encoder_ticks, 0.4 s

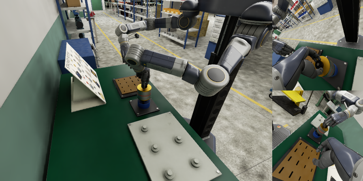R joints 58 81 -89 80 116 -76 -73, 478 -229 155, 0 0 -100, 0 100 0, 14, tips 15 27 124, 15 67 125, 6 43 74, -10 40 66, -21 39 59. L joints 16 70 -67 62 98 -96 -84, 478 22 151, 0 0 -100, 63 78 0, 27, tips 16 -26 124, 24 -67 125, 6 -69 125, -10 -41 57, -22 -41 51. Torso joints 606. Base. Camera 745 612 564, -28 -77 -58, -94 35 -1
2708,2967,1032,2954,3369,1180,1218,14,15,27,124,15,67,125,6,43,74,-10,40,66,-21,39,59,2226,2842,1282,2754,3167,950,1097,27,16,-26,124,24,-67,125,6,-69,125,-10,-41,57,-22,-41,51,606,0,0,2048

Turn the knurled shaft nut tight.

2709,2968,1032,2957,3369,1180,1219,13,15,27,124,15,67,125,6,44,74,-10,40,66,-21,40,59,2154,2875,1278,2653,3181,855,921,36,16,-22,124,24,-71,125,6,-72,125,-10,-40,57,-22,-40,51,606,0,0,2048
